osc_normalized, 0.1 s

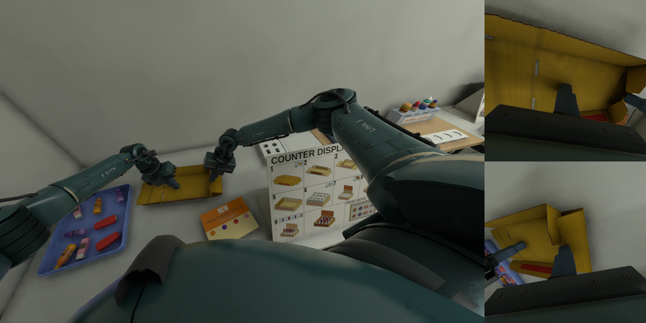R 514 -84 40, 11 39 -92, -27 -88 -40, 0. L 559 63 15, -7 -33 -94, -27 -90 34, 0. Base. Head -24 47. Camera 99 -32 570, 62 -28 -73, -41 -91 0

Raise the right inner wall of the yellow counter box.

[-0.001, -0.002, -0.002, 0.000, 0.000, 0.000, 1.00, 0.000, 0.000, 0.000, 0.000, 0.000, 0.000, 1.00, 0.000, 0.000, 0.000, 0.000, 0.000]
